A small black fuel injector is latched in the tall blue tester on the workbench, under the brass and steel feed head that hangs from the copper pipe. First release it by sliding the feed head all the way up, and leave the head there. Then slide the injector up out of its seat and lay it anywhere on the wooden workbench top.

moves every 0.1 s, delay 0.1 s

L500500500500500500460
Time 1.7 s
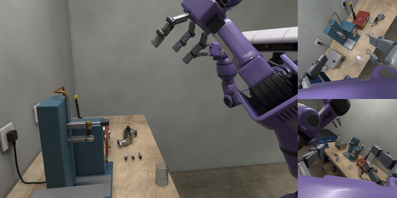C514 R578503518438509422421493561128e637578566 L513503392437573527558520579128e560467459

L496504502500498499460
L490511505501494497460
L482520509502490496500
L476526512502488494460
L473529513502486493460
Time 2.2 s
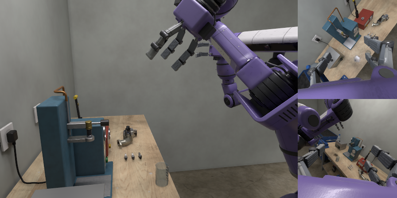C514 R578503518438510422421493562128e637578566 L508510395438576522550516585096e557473463

L472530513502485493461e494532524
L472531514502484493500e501527521
L473530514502484494500e497531519
L473530514502485494500
L472531514502485493500
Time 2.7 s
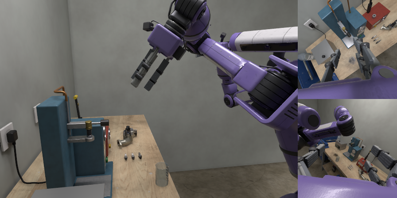C514 R579503518438509422422493562128e637578566 L492527402445583508524507597048e552492475

L471531513502484493500
L472530514503484493500
L474530513503485493500
L475528513502486494500
L479523511502488495500
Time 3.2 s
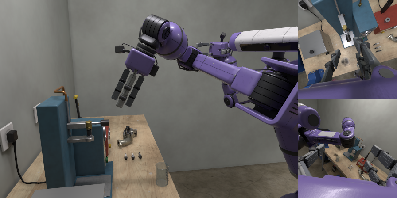C514 R578503518438510422422493562128e637578566 L477544409457590497495501600048e546511480

L485517508501492497500
L491509504501496499500
hold
hold
L501500500500500500500
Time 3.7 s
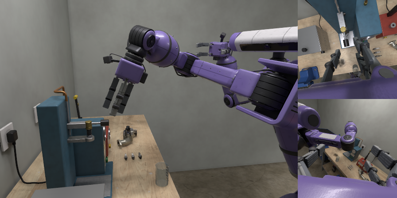C514 R578503518438509422421493561128e637578566 L471550412462592494484500599048e544518480

L500500500
L500500500500500500493
L498504500
L495512499
L492520498
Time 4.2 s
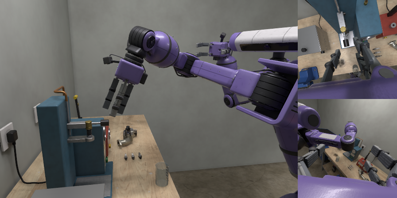C514 R578503518438509422421493561128e637578566 L471551412462592494484500599048e544518480

L491524497e496512500
L492522498e497511500
L494517499e498508500
L496510499e499507501
L498505499499499500500e500504501
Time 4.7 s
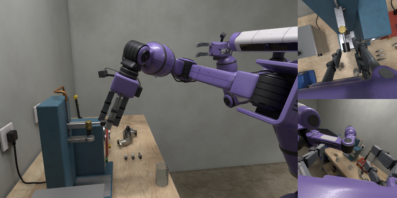C514 R578503518438509422421493561128e637578566 L467562411462592494484500599041e541524480

Le501500501
L500499501500500500471
hold
hold
hold
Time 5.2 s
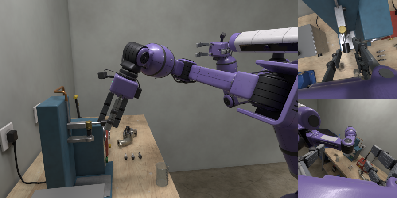C514 R578503518438509422421493561128e637578566 L466563411462592493483500599041e541524480

hold
hold
hold
hold
L500490500
L500481500
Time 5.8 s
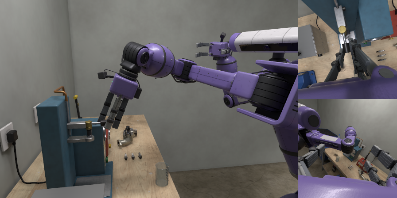C514 R578503518438509422421493561128e637579566 L466563411462592493484501599021e541524480

L500470500
L500467500
L500473500
L500479500
L500487500
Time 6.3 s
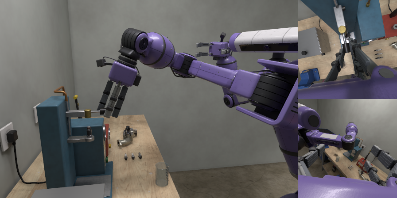C514 R578503518438509422421493561128e637578566 L466551411463593494485501599020e540518478

L501491500
hold
hold
L500497500500499502527
hold
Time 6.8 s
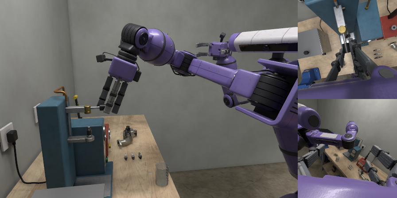C514 R578503518438510422421493561128e637578567 L466549411463593494485501599020e541516477

hold
hold
hold
hold
hold
hold
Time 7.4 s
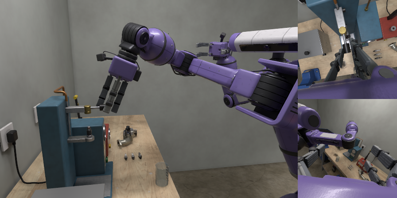C514 R578503518438509422421493561128e637578566 L466548411461592494485500599031e541516477

hold
hold
hold
hold
hold
Le497509500
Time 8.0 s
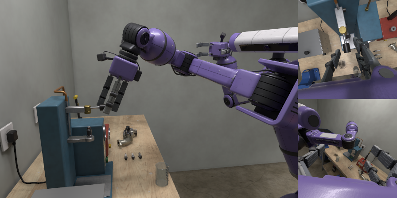C514 R578503518438509422421493561128e637579566 L466548411461592493484500599048e541516478

Le493516498
Le492520498
L500502500500499503500
L499505500500499507500e504516506
L499506501500499512500
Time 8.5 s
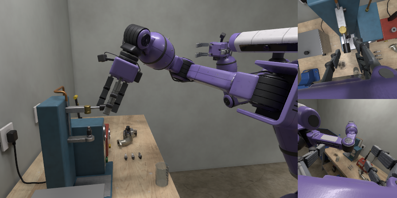C514 R578503518438510422421493561128e637579566 L466549411458591493483500599048e539524478

L498509501499499516500
L497511501498499517500
L497511501498498518500
L498511501499498518500
L498511501499498518500e519537509
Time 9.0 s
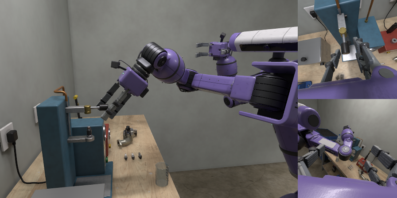C514 R578503518438510422421493561128e637579566 L465554412433573490481497598048e547537484

L498511500499498518500e517550504
L498511500499499518500e518557499
L497511501498499518500e521559495
L497510501499498517500e524558492
L499509501499499514500e521549490
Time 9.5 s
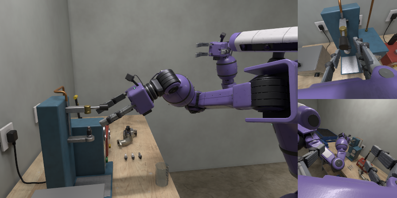C514 R578503518438510422421493561128e637578566 L463560412413546486480492598048e557563486

L499505501499500511500e516534491
L499504500500500506500e510520494
Le504508497
hold
hold
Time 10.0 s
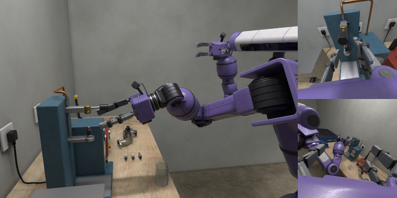C514 R578503518438509422421493561128e637578566 L463562412407534485480490597048e565579482

L492503499
L484506498
L479509496
L477509496
L480507497
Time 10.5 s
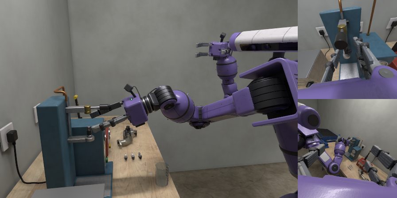C514 R578503518438509422421493562128e637579566 L456565411407534485480490598048e561581480

L486505498499500500500
L493503498
L498501500500500500500
L500500500
L500500500500500500469e499497503
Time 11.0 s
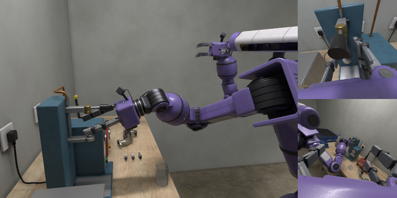C514 R578503518438509422421493561128e637578566 L451567410407534484480491598048e558582477

L500500500
hold
hold
hold
hold
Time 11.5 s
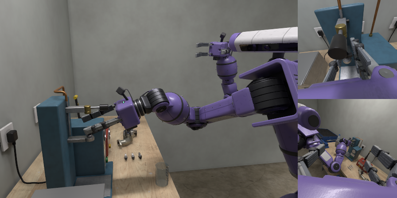C514 R578503518438509422421493561128e637578566 L451567410407534484480491598028e557581478

hold
hold
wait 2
L500494500
L500489500
L500484500
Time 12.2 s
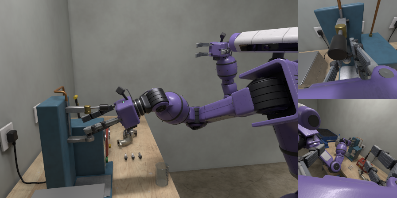C514 R578503518438510422421493561128e637579566 L450567410408536485480490597027e557581478

L501480501
L502491500
hold
hold
hold
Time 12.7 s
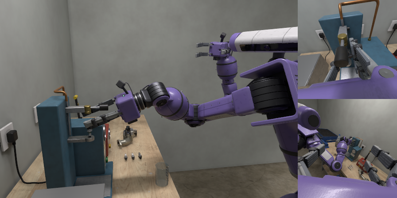C514 R578503518438509422421493561128e637579566 L451561410407534484480491598024e555578478

L512499502500500499500
L525500504500500498500
L532504505501500493490e514490512
L533508506502501487500e509481514
L532510506502501483500
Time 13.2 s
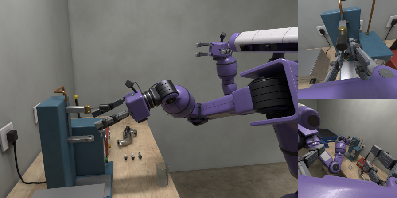C514 R578503518438509422421493561128e637579566 L461563412410541485480491598024e560577482

L530512505501501481500
L527514503501501481500
L525517502502500481500
L522521501502501481500
L518526499502501481500
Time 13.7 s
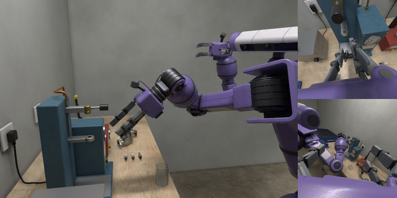C514 R578503518438509422421493561128e637579566 L477570414429569488479495598024e560567486

L514531496502501482500e487495496
L511535494502501482500e485498493
L510537494503502482500
L509538493502502482500
L509538493502501482500
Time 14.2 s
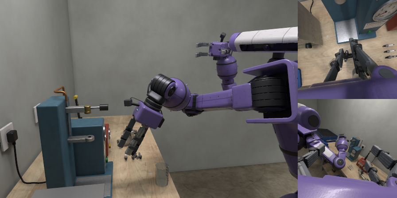C514 R578503518438509422421493562128e637578566 L484589412456589493481498598024e553566483

L509538493502501482500e486499491
L509538493503501482500e485493493
L509538495503501483500e486500490
L507541495502501485500e489512487
L505540496501501487500
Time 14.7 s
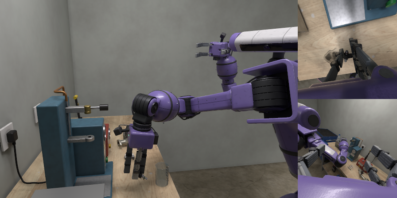C514 R578503518438509422421493562128e637579566 L489611408488599498483500598024e545567477

L503531498501501491500
L501522499501500495500
L500515500
L500511500
hold
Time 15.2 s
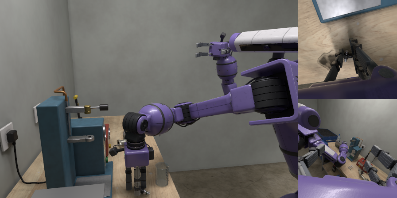C514 R578503518438510422421493561128e637578566 L489625407501600500483500599024e542574472

hold
hold
L500501500500500500524
hold
hold
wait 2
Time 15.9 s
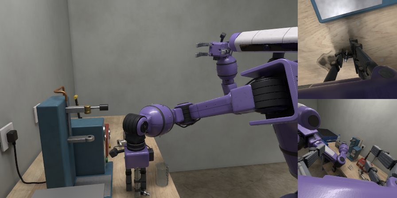C514 R578503518438509422421493561128e637579566 L490626407501600500483501599029e543574472

hold
L500493500
L500481500e496486504
L501469501499500504500e498471512
L504461502498500510500e506470518
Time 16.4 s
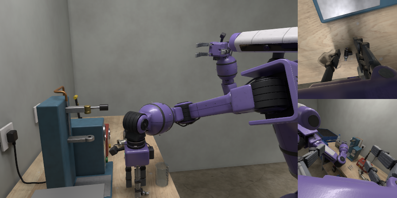C514 R578503518438509422421493561128e637578566 L490622407500600500483501599048e542572472

L507460502498500514500
L508465501497500516500
L506473501497500515500
L504481501498500511500
L502489500499501506500
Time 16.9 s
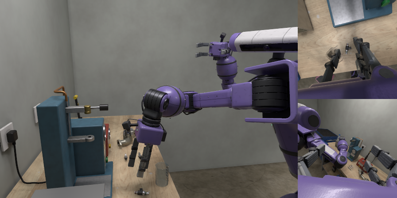C514 R578503518438509422421493561128e637579566 L493603408475597495483500599048e549562482

hold
L500500500500500500500
hold
hold
hold
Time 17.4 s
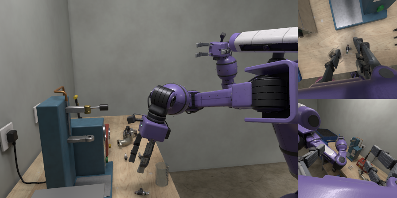C514 R578503518438509422421493561128e637579566 L493600408470595495484500599048e551562483

hold
hold
hold
hold
hold
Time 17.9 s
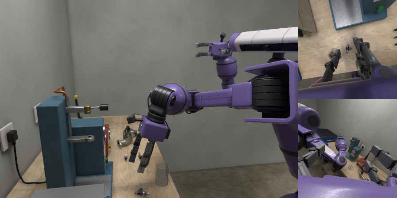C514 R578503518438509422421493561128e637579566 L493600408470595495484500599048e551562483

done
